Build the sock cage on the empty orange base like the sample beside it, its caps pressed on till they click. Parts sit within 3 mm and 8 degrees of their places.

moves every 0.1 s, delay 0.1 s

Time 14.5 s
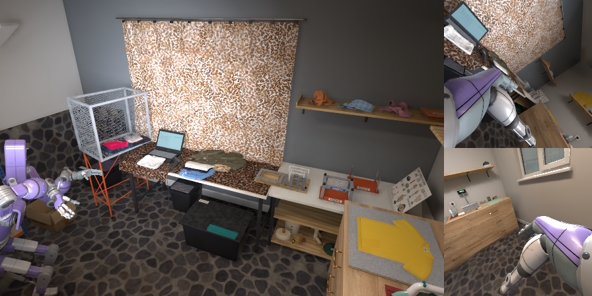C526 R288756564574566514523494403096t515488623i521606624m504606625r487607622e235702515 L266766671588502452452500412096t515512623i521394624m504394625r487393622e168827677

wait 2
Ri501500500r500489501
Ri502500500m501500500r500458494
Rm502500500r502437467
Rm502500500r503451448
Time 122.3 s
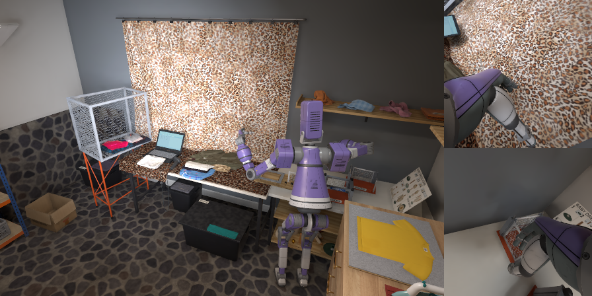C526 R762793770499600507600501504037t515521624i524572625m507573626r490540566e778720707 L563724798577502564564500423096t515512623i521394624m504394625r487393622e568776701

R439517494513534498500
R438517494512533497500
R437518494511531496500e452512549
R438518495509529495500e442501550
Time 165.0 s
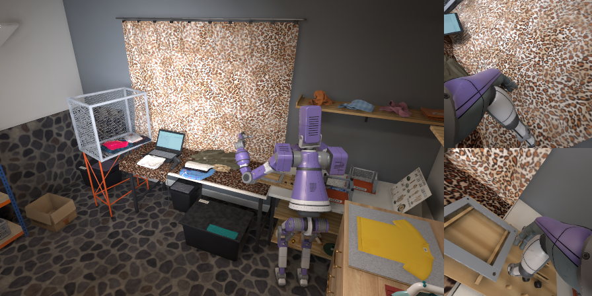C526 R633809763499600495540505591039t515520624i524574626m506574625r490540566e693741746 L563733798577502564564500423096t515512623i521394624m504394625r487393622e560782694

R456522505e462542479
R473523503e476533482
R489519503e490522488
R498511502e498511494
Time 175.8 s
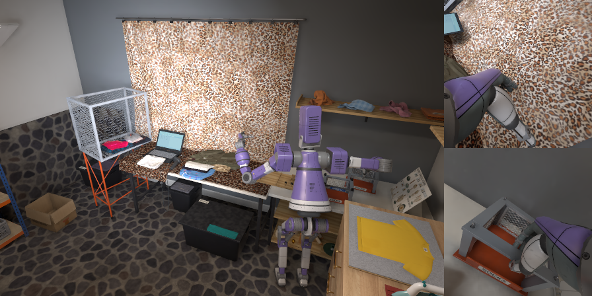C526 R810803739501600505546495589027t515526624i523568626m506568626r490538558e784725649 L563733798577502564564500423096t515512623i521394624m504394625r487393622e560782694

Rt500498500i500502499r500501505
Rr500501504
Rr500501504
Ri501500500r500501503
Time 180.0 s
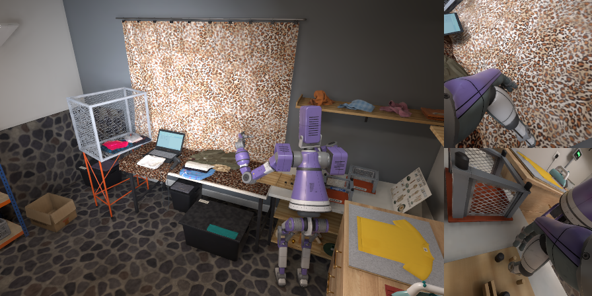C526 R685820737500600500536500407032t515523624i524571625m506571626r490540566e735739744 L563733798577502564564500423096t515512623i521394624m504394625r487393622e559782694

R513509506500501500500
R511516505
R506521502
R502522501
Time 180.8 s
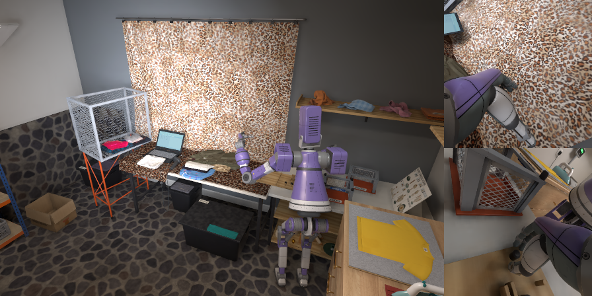C526 R690832739500600500535500406032t515523624i524571625m506571626r490540566e735745742 L563733798577502564564500423096t515512623i521394624m504394625r487393622e559782694

hold
Rt500504500i500495500m500494500
hold
Rt500504500i500495500m500494500
Rt500504500i500495500m500494500
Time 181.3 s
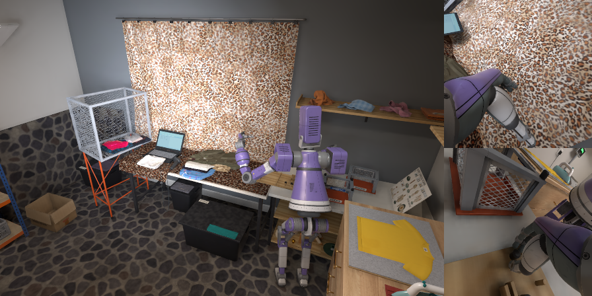C526 R690832739500600500535500406023t515527624i524566625m506565626r490540566e736745742 L563733798577502564564500423096t515512623i521394624m504394625r487393622e559782694

Ri500495500m500494500
Rt500503500i500495500m500494499
Rt500504500i500495500m500494499
Ri500495500m500495500
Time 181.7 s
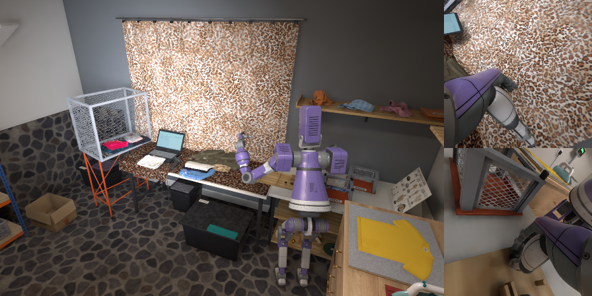C526 R690832739500600500535500406014t516530624i524560626m506558625r490540566e736745742 L563733798577502564564500423096t515512623i521394624m504394625r487393622e559782694

Rt499499500m500501500
Rt500511497i499495498m500496497r500500499
Rt502522493i498492497m499491495r500500497
Rt503522492i498492496
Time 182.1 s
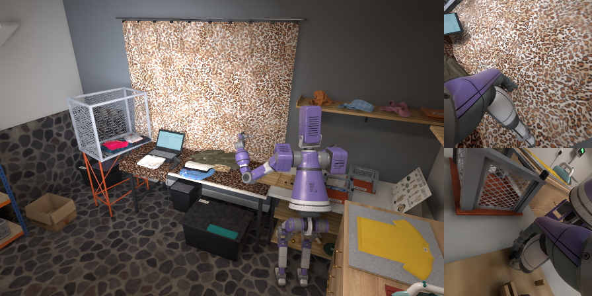C526 R690832739500600500535500406011t515531624i524558625m506557625r490540565e736745742 L563733798577502564564500423096t515512623i521394624m504394625r487393622e559782694

Rt503519493r500500497
Rt503519494i497489496m500490496r500500497
R500495500t502518494
R500487500r500500497
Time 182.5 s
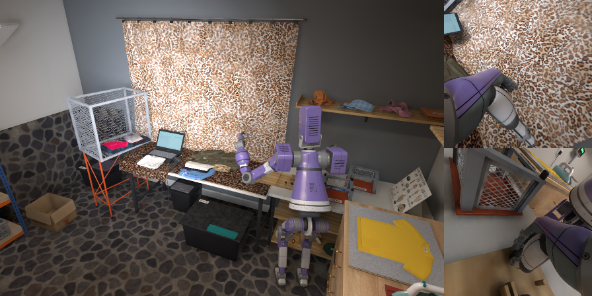C526 R690831739500600500535500406010t516532624i524559625m506557625r490540561e736745742 L563733798577502564564500423096t515512623i521394624m504394625r487393622e559782694

R500479500500499500500
R500474500500498500500m499490495r500501497
R503467501500494500500e504476502
R507456501500489500500t502521493i498488496r500501498
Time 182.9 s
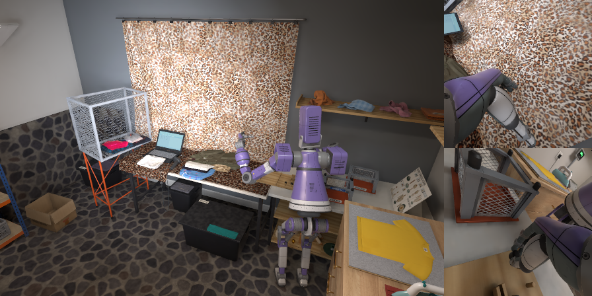C526 R690819739500600500540500408010t516532624i524559626m506556625r490541558e738737743 L563733798577502564564500423096t515512623i521394624m504394625r487393622e559782694

R517450502500484500500t502522492i498487495m499489494r500501499
R528448503500479500500t502525490i497486494m499488493r500501499
R539453505499475500500t503527489i497485494m499487493r500501499
R546462506499472499500r500501499
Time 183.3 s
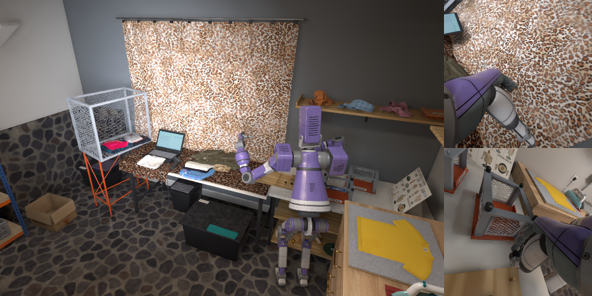C526 R701798741499600501565501424009t515533624i524558625m505556625r490542556e747723739 L563733798577502564564500423096t515512623i521394624m504394625r487393622e559782694

R553468506500471499500e532467475 Le500500500
R556476506500471499500e535468468
R559481507500470499500e539479461
R561486507500471499500e542493454
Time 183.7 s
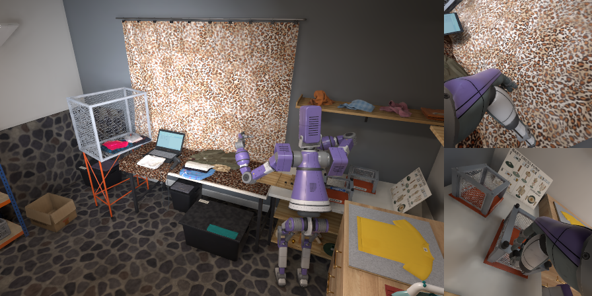C526 R725786744499600501591501460009t516533624i525558625m505556625r490543556e763711725 L563733798577502564564500423096t515512623i521394624m504394625r487393622e560782694

R561489507500474499500
R561492508500476499500
R563495508500479499500
R562497508500484499500
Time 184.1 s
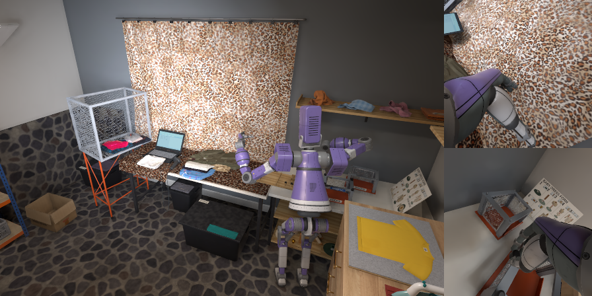C526 R752782747499600500600501494009t516533624i525558625m505556625r490543556e780715701 L563733798577502564564500423096t515512623i521394624m504394625r487393622e560782694

R563500508500490499500e520530449 Le500500501
R563505508
R559514506501499499500
R549525506
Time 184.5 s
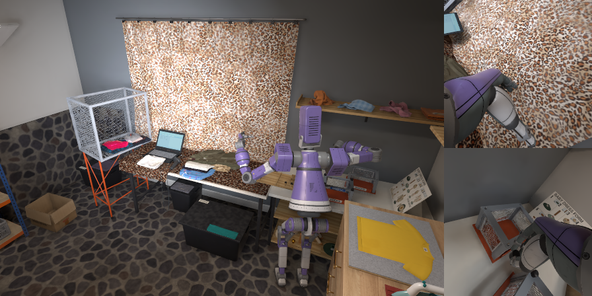C526 R778784751499600500600501504009t516533624i525558625m505556625r490543556e787725683 L563733798577502564564500423096t515512623i521394624m504394625r487393622e560782694

R533529504
R517526502
R506519501t502526490i496485494
Rt501523492i496486495m500489495
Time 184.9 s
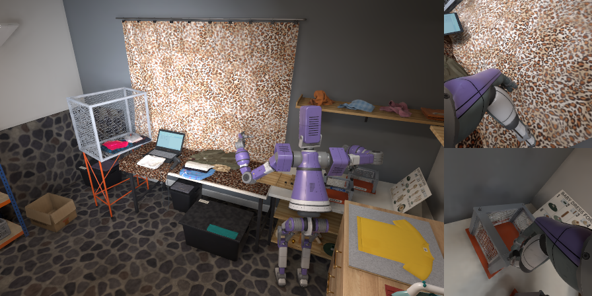C526 R787795752499600500600501504009t515533624i524558625m505556625r490543556e787728682 L563733798577502564564500423096t515512623i521394624m504394625r487393622e560782694

R500502500t501518494i497488496m501492497
Rm501492496
hold
R501500500i498488495
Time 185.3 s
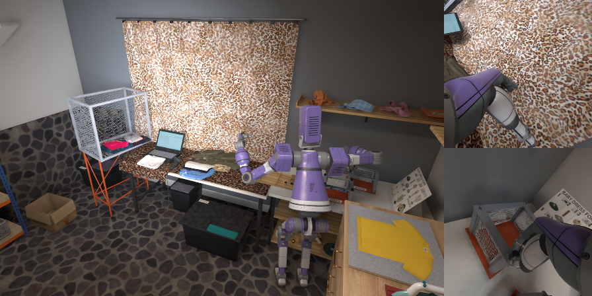C526 R787795752500600500600500504010t515532624i524558626m506556625r490543556e787728682 L563733798577502564564500423096t515512623i521394624m504394625r487393622e560782694

hold
R501501500t501520492
R501503500
R501505500t502522492m499490495
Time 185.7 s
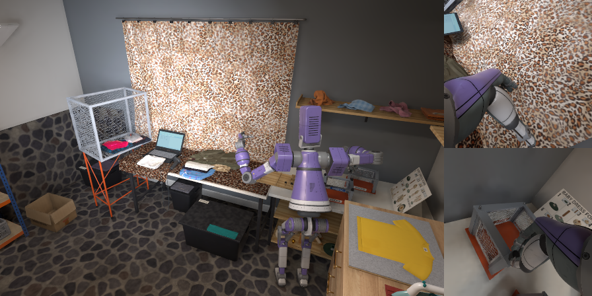C526 R787796752500600500600500504010t514532624i524558625m506556625r490543556e787728682 L563733798577502564564500423096t515512623i521394624m504394625r487393622e560782694

R500505500i497488495
R500504500t503522492
R500504500t503523492
R500505500
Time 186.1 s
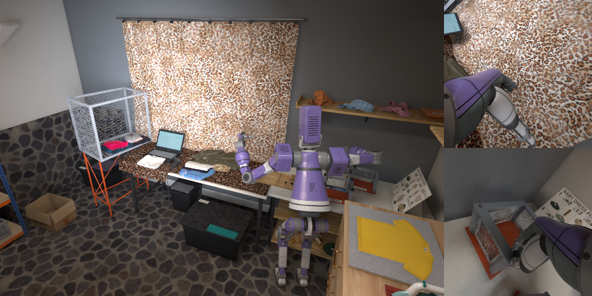C526 R787798752500600500600500504010t514532624i523558625m506556625r490543556e787728682 L563733798577502564564500423096t515512623i521394624m504394625r487393622e560782694

R500505500
R500504500
Rt504524491i498486495m500489495
Rt504527489i498485494m500487493
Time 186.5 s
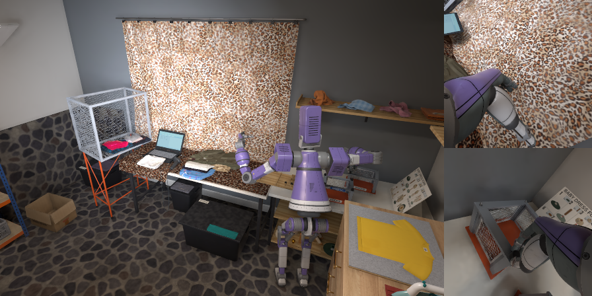C526 R787799752500600501600500504009t514532624i524558625m506556625r490543556e787728683 L563733798577502564564500423096t515512623i521394624m504394625r487393622e560782694

R500500500i497485494
hold
hold
hold
